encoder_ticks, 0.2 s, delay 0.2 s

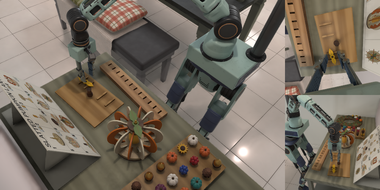R joints 50 48 27 81 -23 56 -118, 516 -321 99, 1 1 -100, 99 15 1, 39. Torso joints 406. Base. Camera 888 368 939, -45 -42 -79, -73 68 6
2622,2599,2350,2967,1791,2689,711,39,406,0,0,2048

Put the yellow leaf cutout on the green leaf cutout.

2639,2657,2340,2932,1769,2663,655,39,406,0,0,2048
